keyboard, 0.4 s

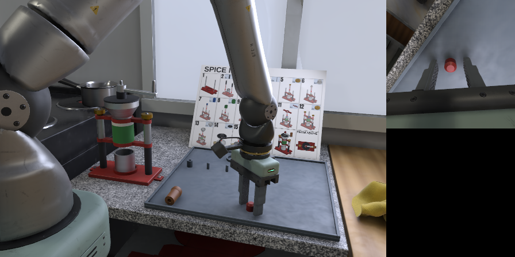R 133 391 674, -1 100 1, -47 -1 88, 42. Camera 414, 0 30 95, 100 -1 0

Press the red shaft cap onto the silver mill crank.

> x42
